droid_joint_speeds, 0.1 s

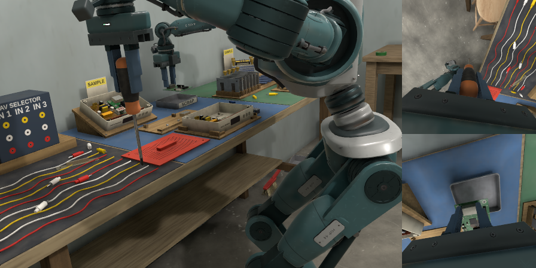R joints 106 64 -114 69 -80 84 -145, 498 -503 90, -1 0 -100, -53 -85 1, 31. L joints 116 70 -91 103 -75 112 96, 397 371 254, -2 -1 -100, 87 -49 -1, 29. Torso joints 290. Base. Camera 189 1030 376, 12 -94 -31, -99 -10 -8

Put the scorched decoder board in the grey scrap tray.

[-0.25, -0.11, 0.01, -0.45, 0.07, -0.16, -0.26, 0.77, 0.00, -0.01, 0.00, -0.01, 0.00, 0.00, 0.00, 1.00, 0.000, 0.000, 0.000, 0.00]
